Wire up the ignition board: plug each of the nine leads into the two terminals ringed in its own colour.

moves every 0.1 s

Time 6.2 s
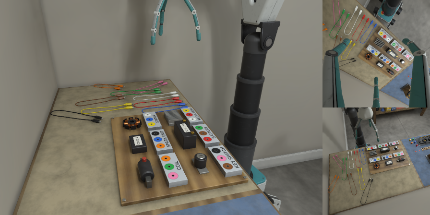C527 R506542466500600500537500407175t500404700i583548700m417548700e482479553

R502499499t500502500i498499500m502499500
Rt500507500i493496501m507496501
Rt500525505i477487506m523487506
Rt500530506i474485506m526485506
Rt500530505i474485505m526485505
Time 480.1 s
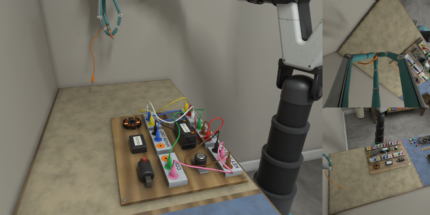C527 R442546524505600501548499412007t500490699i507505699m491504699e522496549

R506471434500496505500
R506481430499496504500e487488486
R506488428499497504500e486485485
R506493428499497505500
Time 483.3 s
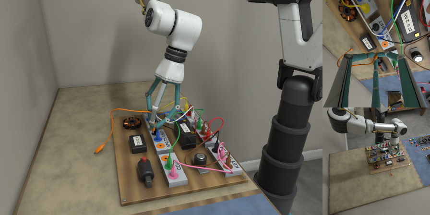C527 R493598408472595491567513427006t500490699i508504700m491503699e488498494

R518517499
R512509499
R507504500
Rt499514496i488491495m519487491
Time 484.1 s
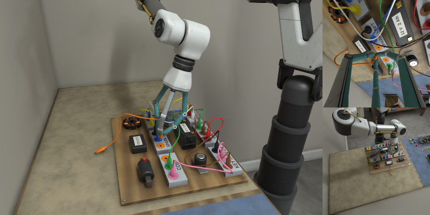C527 R498602408472596491567512427006t500490699i508504700m491503699e487501491

hold
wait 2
R500500500
hold
hold
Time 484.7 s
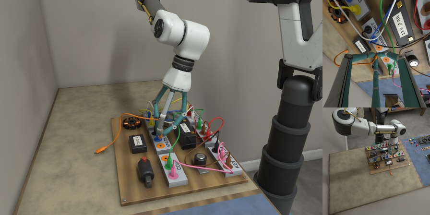C527 R497603408472596491567512427006t500490699i508504700m491503699e487501491

hold
hold
hold
R501505502501501499500
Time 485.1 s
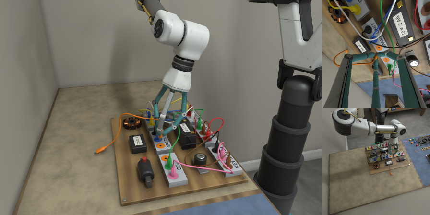C527 R497603408472596491567512427006t500490699i508504700m491503699e487501492

R501512504502501498500
R502515504
R502514503
R502512501
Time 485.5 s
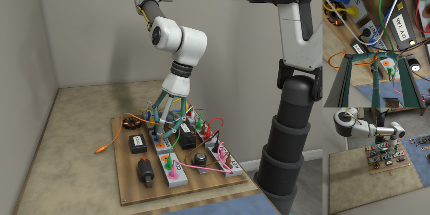C527 R497608410474596493567512426006t500490699i508504700m491503699e487503491

R501509500t500513495i482490492m518492493
R501508499
R502507499
R502505500
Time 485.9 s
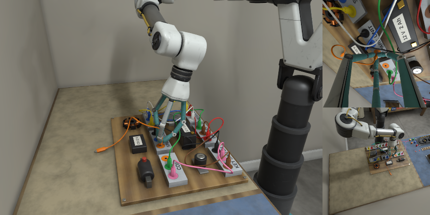C527 R497610410474596492567512426006t500490699i508505700m491505699e487505491

R501503500t500514495i482489491m519489492
Rt500515494i479488490m521488490
Rt500517494i477486489m524487489
Rt500518493i476486488m525486488
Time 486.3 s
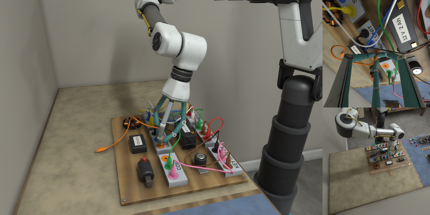C527 R498611410474596492567512426006t500491698i507505699m491505699e487505491

hold
R501503500
R501506500
R501508500e500501499
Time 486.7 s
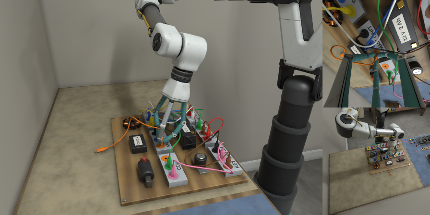C527 R498611410474596492567512426006t500491698i507505699m491504699e487506491

R500509500
R500509500
R500509500
hold
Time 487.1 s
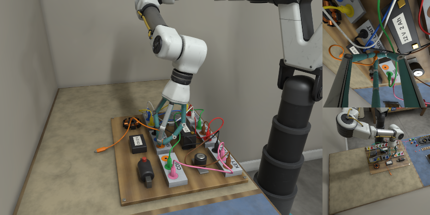C527 R498613409473596492567512426006t500490698i506505699m490503699e487506490

hold
R500500500
R500496500
hold
R501497500
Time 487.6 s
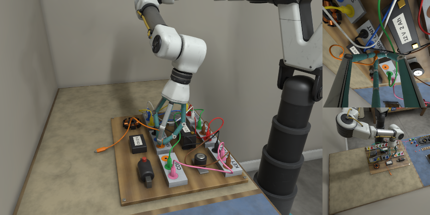C527 R497612410474596492567512426006t500491698i506505699m490504699e487506490

R501497500t500512496i484489493m518491492
Rt500513496i483489492m520490492
Rt500515494i480487490m522489490
Rt500517494i478486489m524487489
Rt500496499i505503499m495502499
Ri505502499
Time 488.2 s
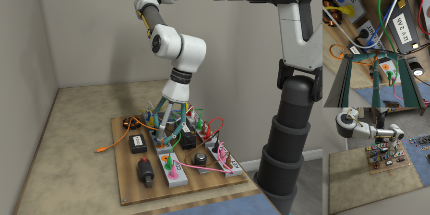C527 R497612410474596492567512426007t500490698i507506699m490505700e487505490

Ri505502499
Rt500494500i506503500m494504500
Rt500491501i505503501m493505501
Rt500492502i503501501m495504501
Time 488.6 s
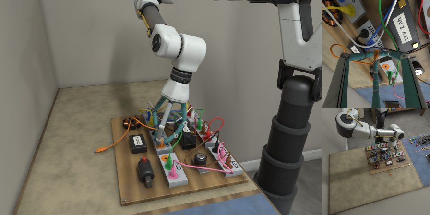C527 R497612410474596492567512426023t500482698i514509698m483509699e487505490

Rm498502501
hold
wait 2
R501489500501500499500
R501477500501499497500
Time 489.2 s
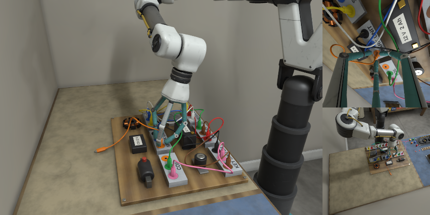C527 R497611410474596493567512426028t500478699i515509699m481511700e487505490

R499464499503496492500
R497456499504490488500
R494456499505481486500e504478518
R491460499506473486500
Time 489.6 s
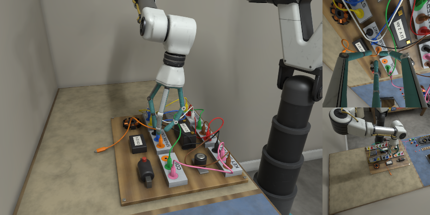C527 R497599410485599495574508434028t500478699i515509699m481511700e488499495

R488466499506468487500
R486471499507465488500
R483476499507464490500
R482480499508463492500
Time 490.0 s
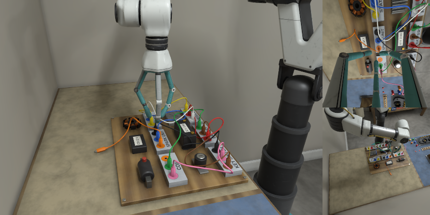C527 R493589410500600500594500466028t500478699i515509699m481511700e488495496

R480484499508462494500
R479487499508461495500
R479490499507460496500
R478493499506460498500e498493485
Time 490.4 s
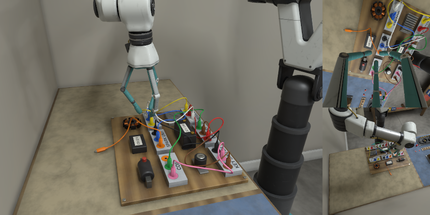C527 R486585411505599510599494508028t500478699i515509699m481511700e487494490

R479495500504460499500
R479497501502459500500
R479497502501458500500
R478499502500458501500
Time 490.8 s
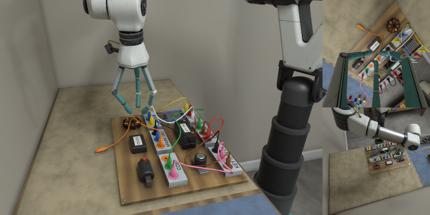C527 R478584411500599515585492552028t500478699i515509699m481511700e487492487

R479499502500458501500
R479501502500458501500
R479502502500458500500
R479503503500458500500e501501509
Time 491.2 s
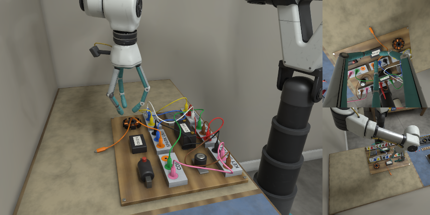C527 R470585412493599513552492585028t500478699i515509699m481511700e487492488

R479505503500459500500e502499511
R479506503499458501500
R480510503500458501500
R480511502500458500500
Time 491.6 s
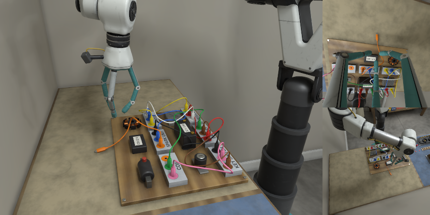C527 R463587413488599508507493599028t500478699i515509699m481511700e488493492

R482515502500458500500
R482518502500458500500
R484521502499458501500
R485524502499458501500
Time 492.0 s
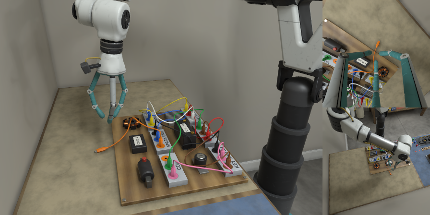C527 R456593413486599502461493592028t500478699i515509699m481511700e488496495

R486529502500459501500e502515509
R487533502500460500500e501517504
R489534502500468500500e500516500
R491533501500478500500
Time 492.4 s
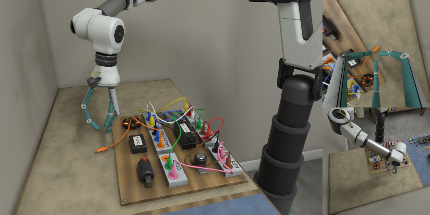C527 R451603413487599495425493566028t500478699i515509699m481511700e488501496

R493527501500488501500
R496519500
R499512500
hold
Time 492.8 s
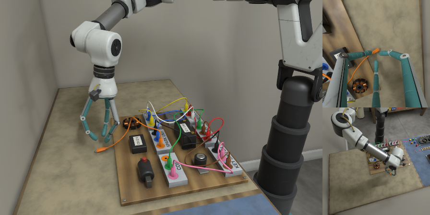C527 R449611414487599494419492558028t500478699i515509699m481511700e488505495

hold
hold
hold
R501508499499499500500e500503497
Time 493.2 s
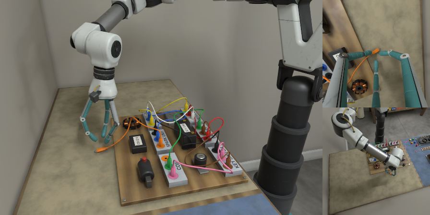C527 R449612414486599494419492558028t500478699i515509699m481511700e488505495

R501516497499498500500
R501522497
R501521498
R501515499
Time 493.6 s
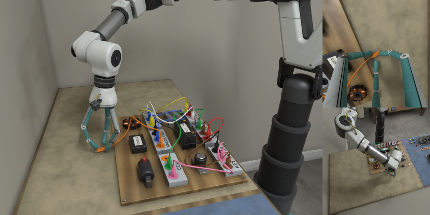C527 R449619413487599493418493556028t500478699i515509699m481511700e488507493

R501508500
R500504499
R499502498
R498503498i501500501
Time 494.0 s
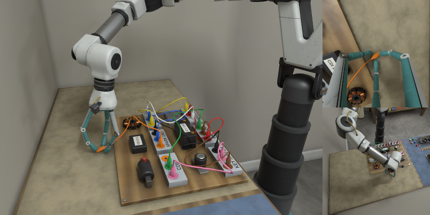C527 R448621413486599493418493556028t500478699i515509699m481511700e488509492

R499503498
R500502499i500499501
hold
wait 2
Rt500503501m504498500
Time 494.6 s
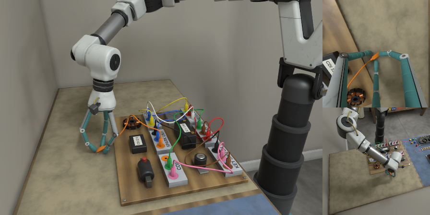C527 R447621412486599493418493557027t500478699i513508698m481511700e488509491

hold
Rt500503501i501500501
Rt500505500m504498500
Rt500505499m504498500
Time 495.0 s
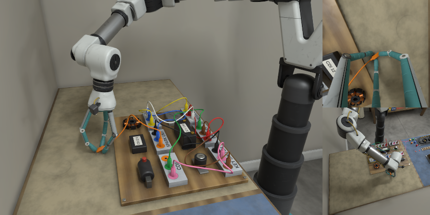C527 R447621412486599493418493557019t500483700i513508698m486508700e488509491

Rt500506499m504498500
Rt500505499m504498500
hold
Rt500504500m505497499
Rt500505499m506496498
Rm507495497
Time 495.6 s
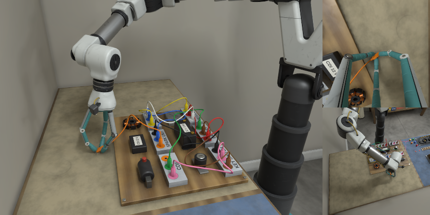C527 R447621412486599493418493557014t500488700i513508698m489507700e488509491

Rt500506499
Rt500506498
Rt500507498m506494498
R501498500
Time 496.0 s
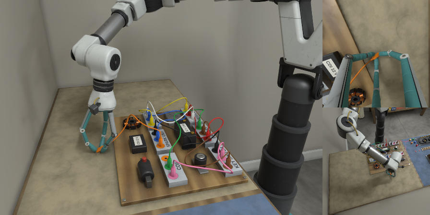C527 R447621412486599493418493557014t500489700i513508698m489507700e488509491

R501492500
R502486501
R504480501t500500499m501498499
R505480501m502496498
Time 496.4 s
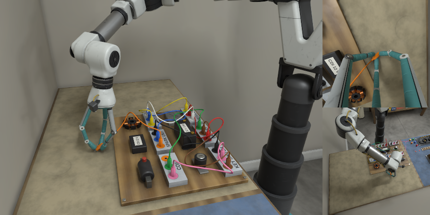C527 R447618412487599493418493556014t500489700i514508699m490507700e488507492

R505486501m502495498
Rt500502499m503494498
Rt500505499m504494498
Rt500506498m505494498
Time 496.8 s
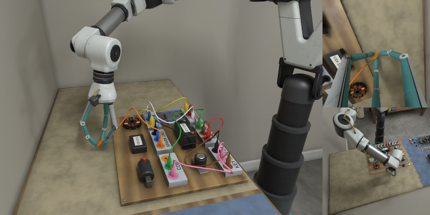C527 R448615413487599493418493556014t500487700i514508699m489505700e488506494

hold
Rt500502500i496498500m502500500
Rt500503500m503500500
Rm504499499
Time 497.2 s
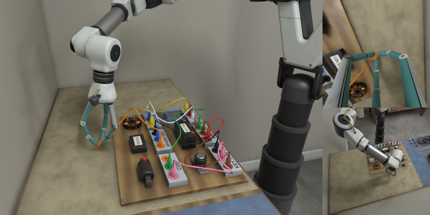C527 R448615413487599493418493556013t500488700i512507700m489507700e488506494

Rt500503500i496498500m505497498
Rt500503500m506495498
Ri496498500m505494497
hold
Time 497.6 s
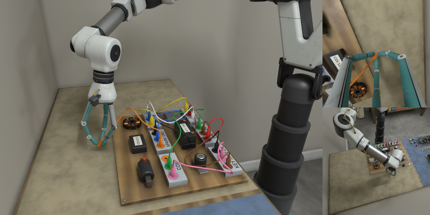C527 R448615413487599493418493556011t500488701i510506700m490507700e488506494

hold
hold
hold
R503494501t500507498i494496498m503498499
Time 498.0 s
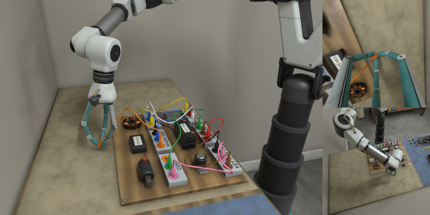C527 R448615413487599493418493556010t500488701i510506701m490506699e488506494

R505489502t500513495i486492494m511493496
R507483503t500519492i479488490m519489491
R508482503t500519492i478487489m522486489
R507486502t500515495i482489492m519487492
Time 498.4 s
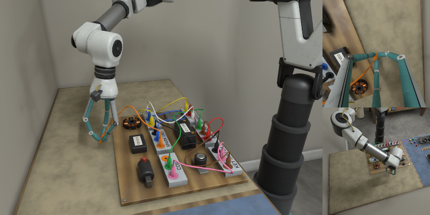C527 R450611413487599493418493556007t500492699i507505700m491507699e488504496

Rt500513495i483489492m518487492
hold
Ri483490492
hold
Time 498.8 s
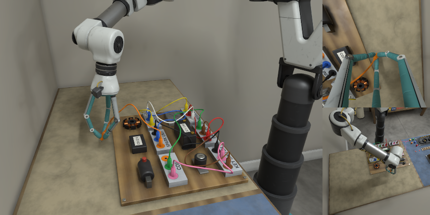C527 R451609414487599493418493556007t500491699i508505699m491507699e488503497

hold
R506489498501499499500
R511478495501496498500
R520465491503490495500
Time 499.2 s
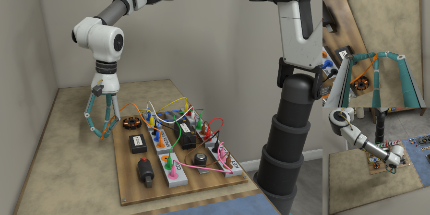C527 R452607413488599493417493555007t500491699i507505699m491507699e488502497

R529459487505483492500
R539460482508476489500e495485479
R546467478510471487500e493486469
R551477475513469486500
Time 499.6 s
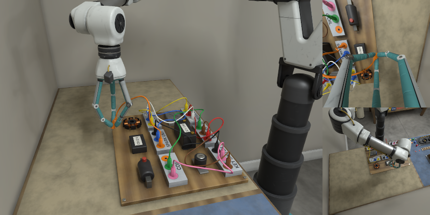C527 R463595409499600499406499534007t500491699i507505699m491507699e487497492

R554487474514468487500i483491492m518486491
R557496473515467488500
R558502473515468489500
R556509474514472492500
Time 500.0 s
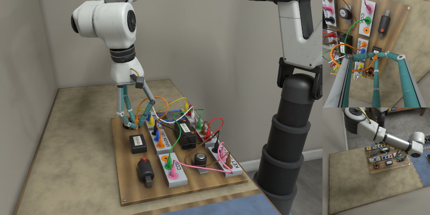C527 R482592401510598517401510499007t500491699i507505699m490506699e486496473

R551515477512478494500
R542520482508485497500
R532523488505492498500
R522521493
